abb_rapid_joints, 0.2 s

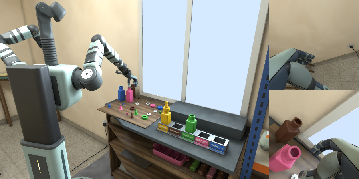R joints 133 -12 -16 96 3 -8 37, 594 -288 158, 0 -2 -100, 82 -57 1, 48, tips 13 9 105, 20 70 106, 5 69 106, -9 34 55. L joints 170 54 47 109 81 -17 -35, 441 332 393, 0 0 -100, -99 -17 0, 81, tips 13 10 103, 18 -89 104, 3 -89 105, -11 -90 102. Torso joints 703. Base. Camera -732 -675 593, 91 25 -32, 26 -97 -2
T_ROB_R: MoveAbsJ [133.0,-12.0,-15.7,96.3,3.0,-8.3,36.6], vmax, fine, tool0;
T_ROB_R: g_MoveTo 48.0;
T_ROB_R: Set_thumb [12.6,8.9,104.5];
T_ROB_R: Set_index [20.0,69.8,105.6];
T_ROB_R: Set_middle [5.1,69.2,105.6];
T_ROB_R: Set_ring [-8.7,33.5,55.0];
T_ROB_L: MoveAbsJ [169.9,53.5,47.4,109.3,81.2,-16.8,-34.8], vmax, fine, tool0;
T_ROB_L: g_MoveTo 80.6;
T_ROB_L: Set_thumb [12.6,10.3,103.3];
T_ROB_L: Set_index [17.7,-89.0,104.3];
T_ROB_L: Set_middle [3.4,-89.5,105.3];
T_ROB_L: Set_ring [-10.6,-90.1,102.1];
Set_torso [702.9];
Set_base [0.0,0.0,0.0];

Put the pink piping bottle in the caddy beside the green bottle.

T_ROB_R: MoveAbsJ [131.9,-12.4,-14.8,93.4,0.8,-8.2,33.4], vmax, fine, tool0;
T_ROB_R: g_MoveTo 48.5;
T_ROB_R: Set_thumb [12.8,9.0,104.5];
T_ROB_R: Set_index [19.9,69.8,105.5];
T_ROB_R: Set_middle [5.5,68.8,105.6];
T_ROB_R: Set_ring [-8.7,33.7,54.8];
